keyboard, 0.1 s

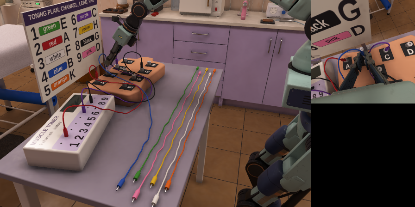R -209 419 1138, -55 82 17, 36 5 93, 11. Base. Camera 549, 0 49 87, 100 1 0

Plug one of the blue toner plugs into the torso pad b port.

> f2 x10
